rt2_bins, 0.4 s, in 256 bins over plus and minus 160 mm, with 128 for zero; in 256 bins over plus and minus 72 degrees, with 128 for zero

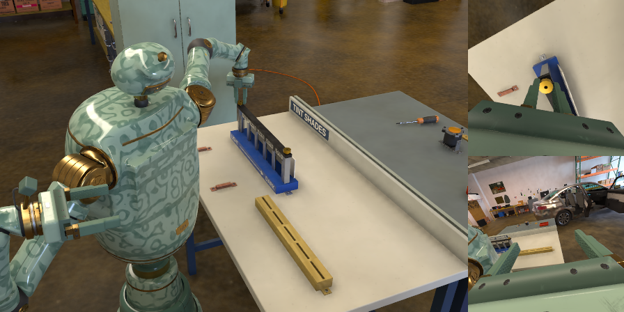R 254 -349 478, 59 81 -7, 81 -58 3, 110. L -102 779 182, 0 1 -100, 97 26 0, 25. Base. Camera 852 -857 1025, -45 74 -51, 86 51 -2

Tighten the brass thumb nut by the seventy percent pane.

0 128 128 128 128 128 128 0 128 129 128 128 128 40 255 128 128 128
